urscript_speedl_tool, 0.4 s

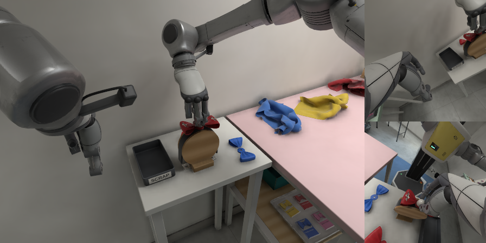R 19 351 525, -1 100 0, 22 1 -97, 8, tips 16 35 134, 26 63 136, 7 56 134, -11 43 69. L -182 282 307, 0 100 0, 41 0 -91, 19, tips 16 -26 123, 17 -76 123, 7 -47 80, -11 -43 72. Base. Camera 520, -4 56 83, 100 7 0

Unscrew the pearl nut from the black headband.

speedl(in_tool([0.003, -0.001, -0.001, 0.01, 0.01, -2.06]), a=5) # right
rq_move(255) # right
set_thumb([-0.001, 0.016, -0.005]) # right
set_index([-0.002, -0.014, -0.005]) # right
set_middle([0.000, -0.007, -0.004]) # right
set_ring([0.000, 0.000, -0.010]) # right
speedl(in_tool([-0.001, 0.000, 0.000, 0.00, 0.00, 0.00]), a=5) # left
rq_move(208) # left
set_thumb([0.000, 0.000, 0.000]) # left
set_index([0.000, 0.000, 0.000]) # left
set_middle([0.000, 0.000, 0.000]) # left
set_ring([0.000, 0.000, 0.000]) # left
set_base([0.000, 0.000, 0.000])
